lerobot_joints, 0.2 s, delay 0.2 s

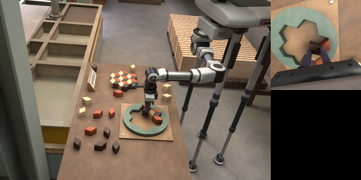R joints -80 95 89 90 85 91 6, 695 320 62, 0 0 -100, -28 -96 0, 30. Torso joints 617. Base. Camera 1164 1357 1020, -28 -75 -59, -95 29 9
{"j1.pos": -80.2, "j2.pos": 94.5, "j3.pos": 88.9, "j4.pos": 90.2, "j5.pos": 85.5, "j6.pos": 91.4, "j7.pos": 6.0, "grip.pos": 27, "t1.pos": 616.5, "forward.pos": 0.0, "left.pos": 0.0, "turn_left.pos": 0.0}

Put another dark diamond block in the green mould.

{"j1.pos": -80.3, "j2.pos": 94.5, "j3.pos": 88.9, "j4.pos": 90.2, "j5.pos": 85.5, "j6.pos": 91.4, "j7.pos": 6.0, "grip.pos": 41, "t1.pos": 616.5, "forward.pos": 0.1, "left.pos": 0.1, "turn_left.pos": 0.0}
